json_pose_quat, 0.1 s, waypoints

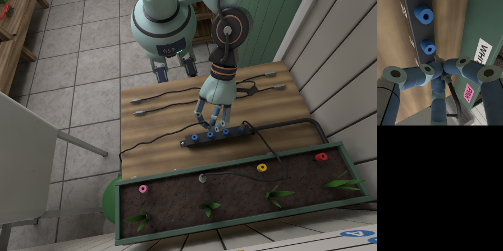R 558 15 877, 42 -30 -86, 63 -58 51, 4, tips 0 -5 143, 11 7 145, -11 4 145. Base. Camera 747 -68 1353, -40 4 -92, 28 96 -8
{"arm": {"position": [0.558, 0.015, 0.877], "rotation": [0.232, 0.880, 0.392, 0.136], "gripper": 0.004, "thumb": [0.000, -0.005, 0.143], "index": [0.011, 0.007, 0.145], "middle": [-0.011, 0.004, 0.145]}, "base": [0.000, 0.000, 0.000]}

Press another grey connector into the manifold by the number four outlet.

{"arm": {"position": [0.559, 0.014, 0.871], "rotation": [0.245, 0.875, 0.395, 0.133], "gripper": 0.003, "thumb": [0.001, 0.000, 0.140], "index": [-0.014, -0.002, 0.128], "middle": [0.012, -0.001, 0.131]}}
